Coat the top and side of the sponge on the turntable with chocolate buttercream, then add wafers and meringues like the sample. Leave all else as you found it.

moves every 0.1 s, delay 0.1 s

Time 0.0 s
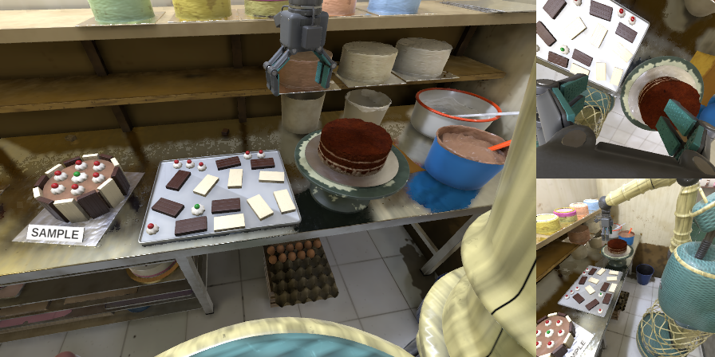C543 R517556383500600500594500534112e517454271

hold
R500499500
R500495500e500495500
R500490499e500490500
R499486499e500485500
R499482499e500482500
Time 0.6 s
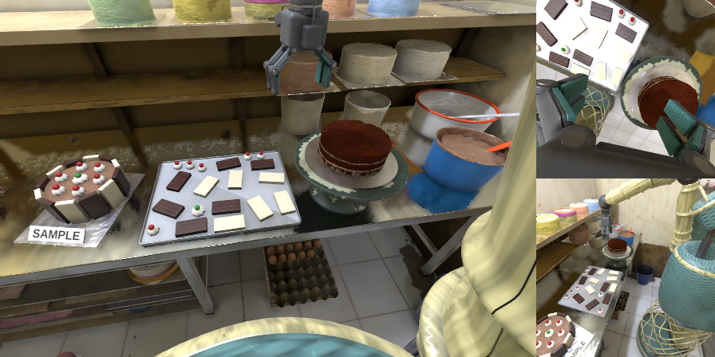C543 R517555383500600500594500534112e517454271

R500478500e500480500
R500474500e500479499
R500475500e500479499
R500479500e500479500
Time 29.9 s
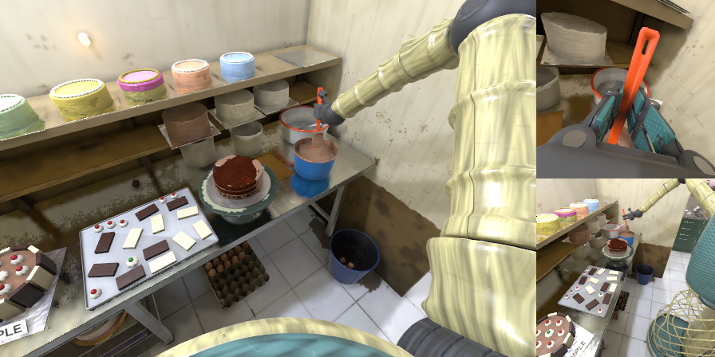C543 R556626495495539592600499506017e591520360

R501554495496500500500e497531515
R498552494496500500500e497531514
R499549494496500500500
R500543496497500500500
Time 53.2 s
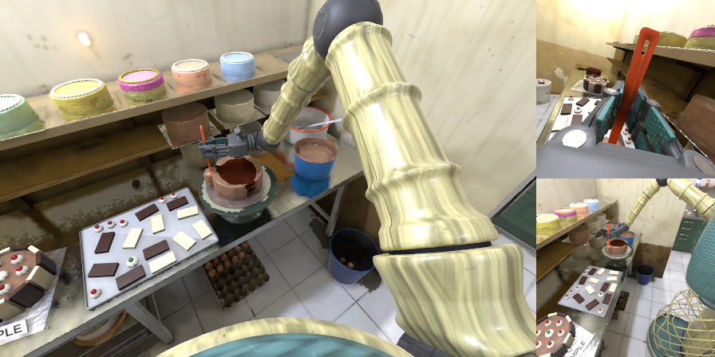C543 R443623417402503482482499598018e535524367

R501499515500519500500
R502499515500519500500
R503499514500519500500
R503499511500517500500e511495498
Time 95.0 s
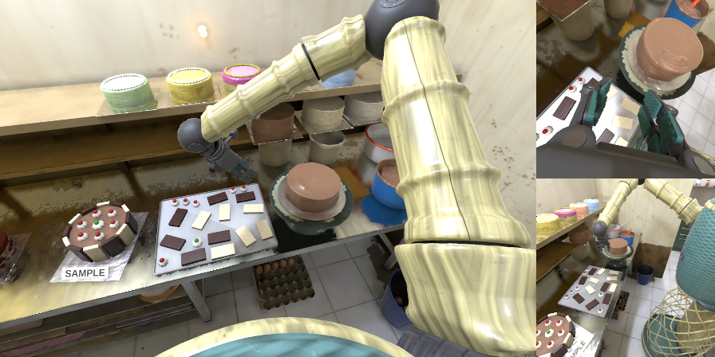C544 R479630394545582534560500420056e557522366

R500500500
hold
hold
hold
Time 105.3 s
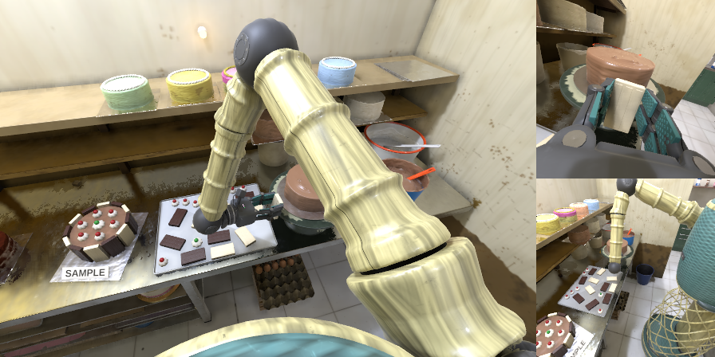C543 R504656381586519548547506412047e498534361

R508502511504492489505
R507501508503495492504
R505501505502497495500
R503500502501499498500
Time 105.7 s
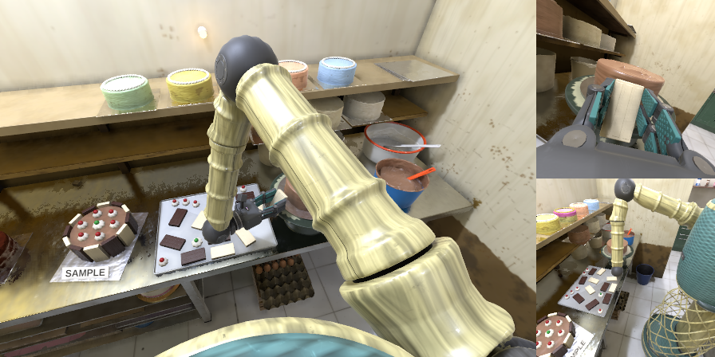C543 R506657385582504558558501418046e491539358

hold
hold
hold
R500498501503501497500
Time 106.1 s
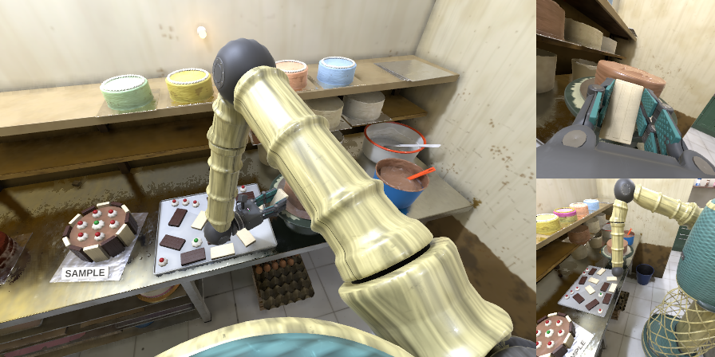C543 R507657386581502558558501419046e490540358

R499497502506502493500
R498496502508503489500
R498494502509504486500
R499494502510504485500
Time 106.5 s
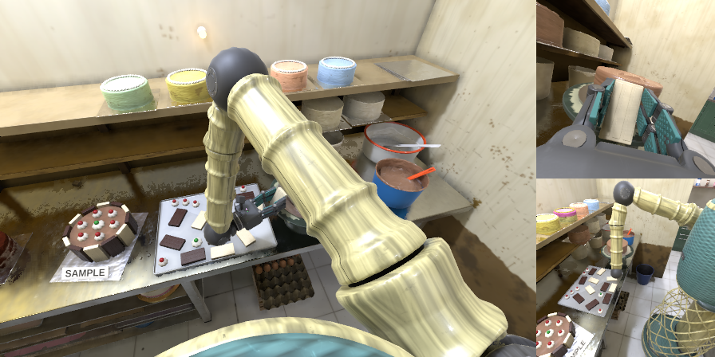C543 R506656386583491556556501417046e485544357

R498495502509504486500
R499496502508504488500e479522491
R502497503506503491500e478516488
R509501506503501494500
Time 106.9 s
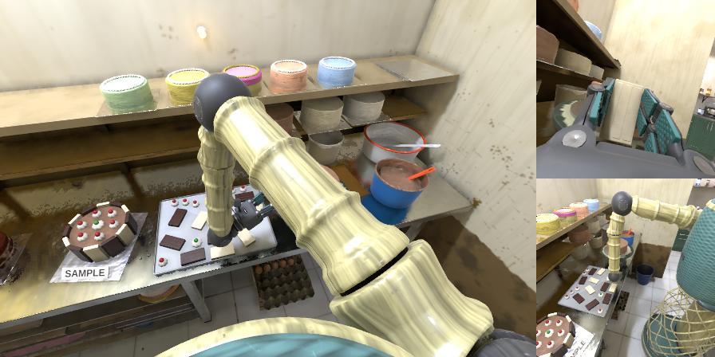C543 R506654387582467547550502414046e477555354

R516505508
R517506508
R512506506500500500500
R505505502
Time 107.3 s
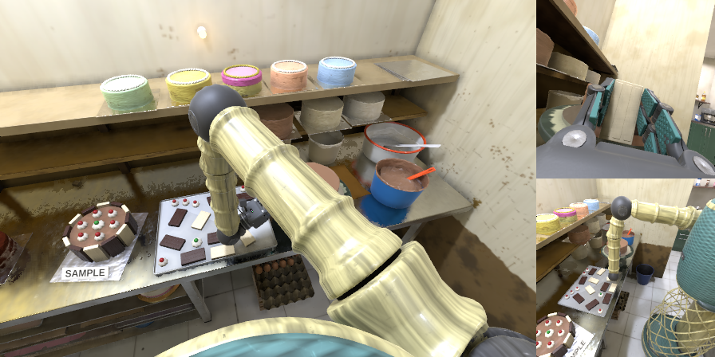C543 R511655390580461545550502413046e476558354

R500504500500500501510
R499504500500500501508
hold
hold
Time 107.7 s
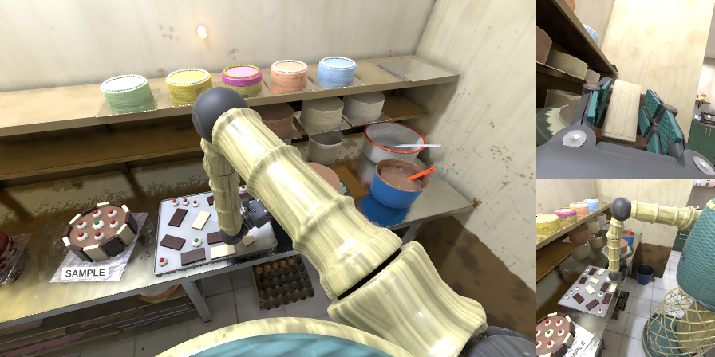C543 R513656391580461545549502413056e477560355

R498498498
R493498495
R486498493
R477497492498499503500
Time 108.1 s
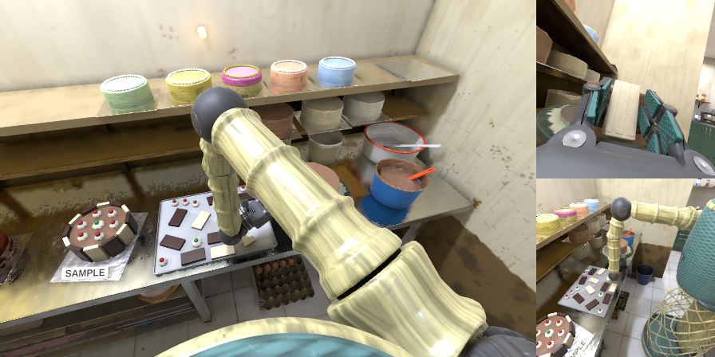C543 R512656390580461545549502413054e476560354

R472496491497498505500
R475498496494497509500
R479500502492495513500
R481501505490494514500
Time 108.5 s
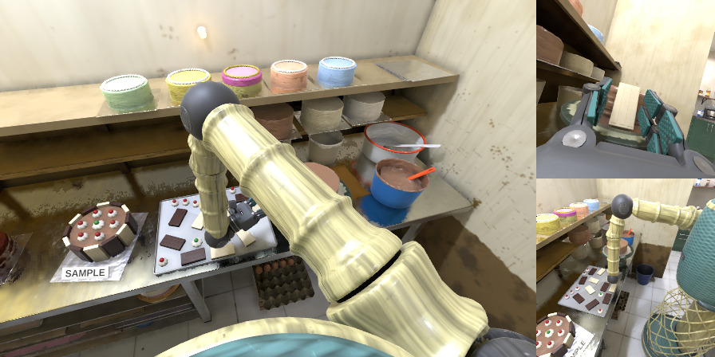C543 R501655387582470549552501415054e473554351

R481502505489494514500
R480502506489495515500
R479502505489495515500
R479502505489494514500
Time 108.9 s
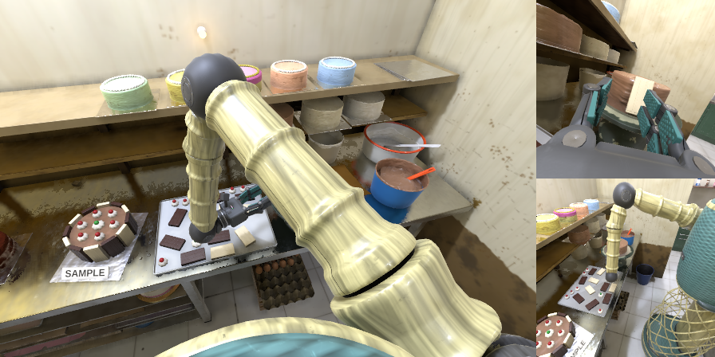C543 R492656390581496559559500419054e478542351

R478503506488493514500
R478504505487494514500
R477505505487494513500
R476505505488493513500
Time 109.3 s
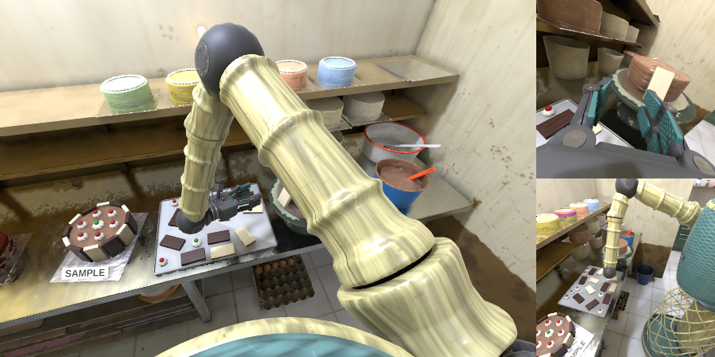C543 R482657392573524564566499425054e486533353

R474506505487493513500
R474507505487493513500
R473507505487493512500
R472509505486493512500
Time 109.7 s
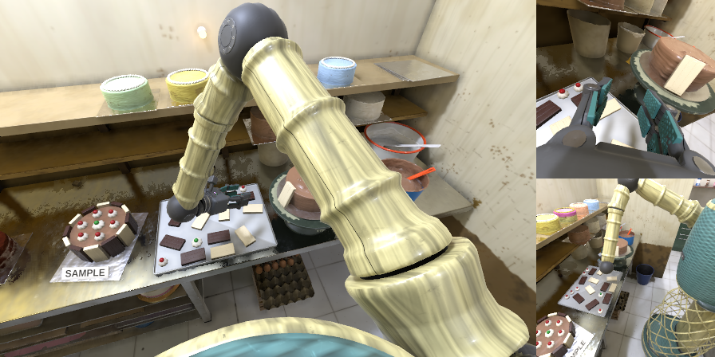C543 R471659394559549564574499433054e496527356

R471510505486493511500
R470511505486493511500
R469511504485493511500
R468512504485492510500
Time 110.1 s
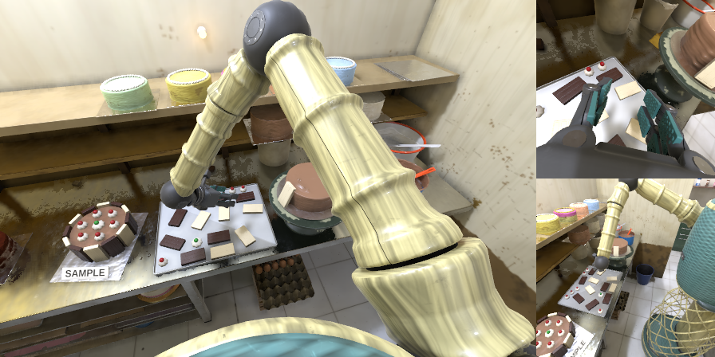C543 R457663396543570557581498441054e505528361

R467514504485492510500
R465516504485491510500
R464516504485491509500
R463518504485491508500
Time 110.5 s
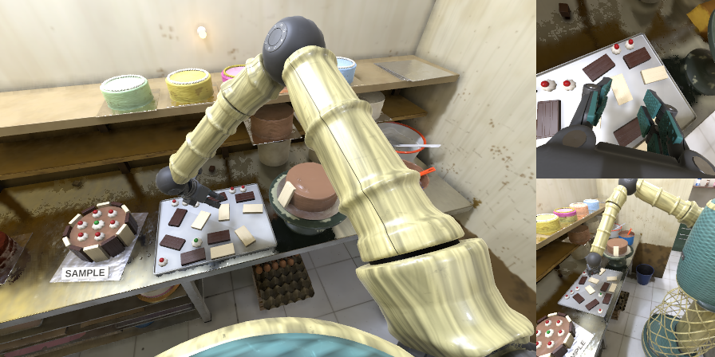C543 R442669397526586544588498452054e513535367

R461520504485491508500
R460521504485491507500
R459522504485490506500
R457524503485490506500
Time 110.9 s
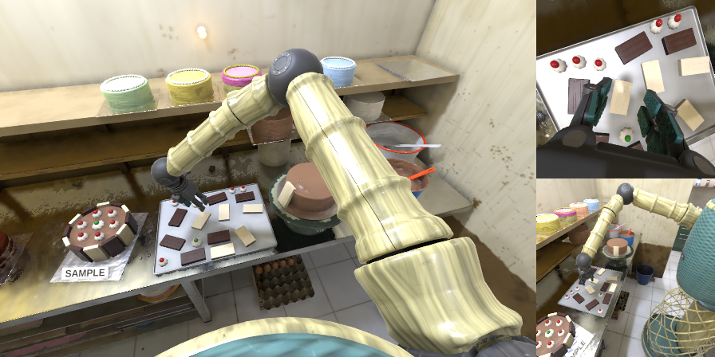C543 R425676399512596525594498465054e514549371

R457525502486490506500
R463523502488491504500
R469519501490493503500
R479513500494496503500
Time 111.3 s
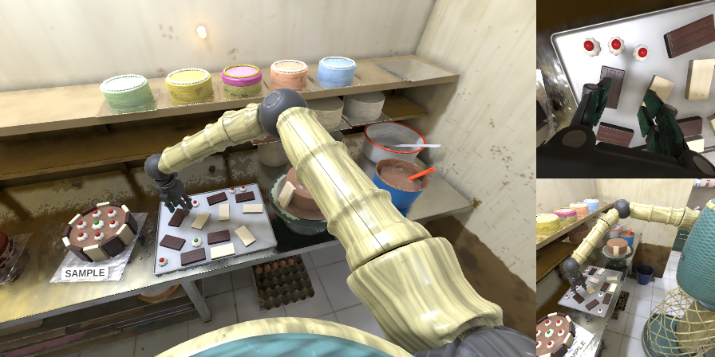C543 R408685401503600506598498479054e508570372

R490507500498498502500
R497503499499499501500
hold
hold
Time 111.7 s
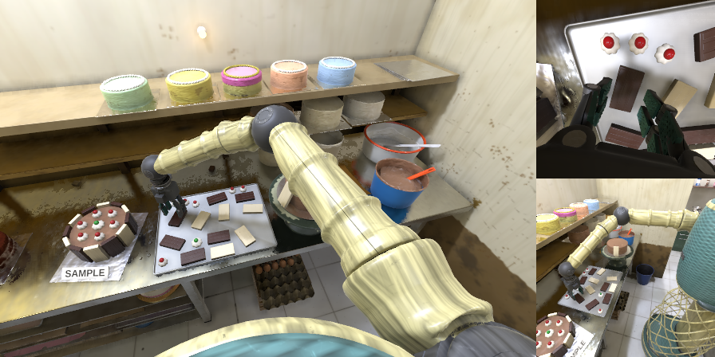C543 R402689401500600499599499484054e504577371

hold
hold
R510496501504502499497
R521493502508505498492
R530488503512507497500
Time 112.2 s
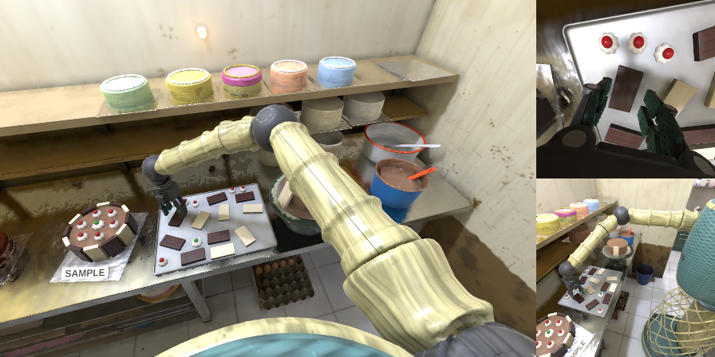C543 R404689401501600502598499482052e506576372

R537487503514508495495
R539486502514509494500e506458497
R537487501514509494495e501460494
R537486501515509494500
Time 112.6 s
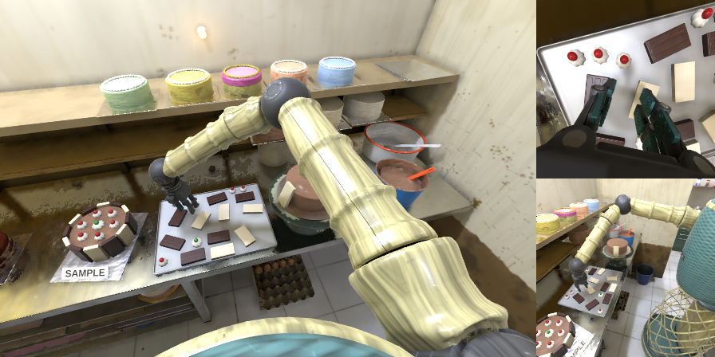C543 R418684402508598521596499471041e510559372

R538487500515509493496
R537487499514509492500
R536487498514509492496
R536487497514510491500
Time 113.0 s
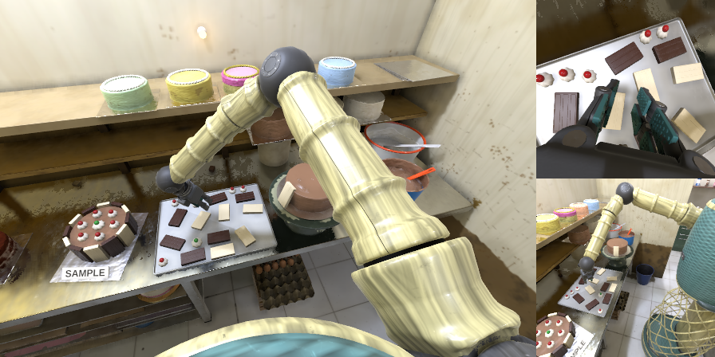C543 R434678402520590540591499458033e509545369

R536488496514510490497
R535488495513509490500
R533488494513509490497
R533489493513509490500
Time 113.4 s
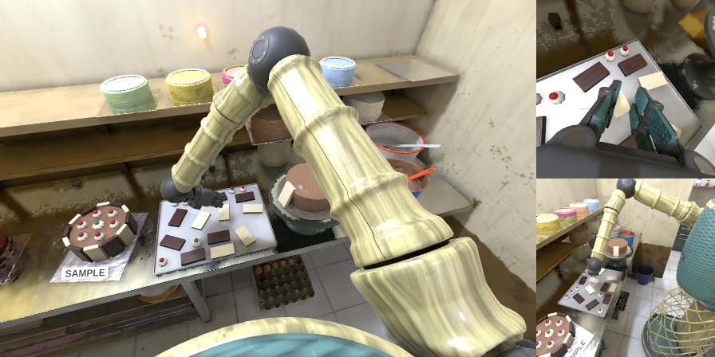C543 R450673401536577553584498445026e505536364

R533489493513509489500
R532489491512510488500
R531490490512510488496
R530490489512509488500
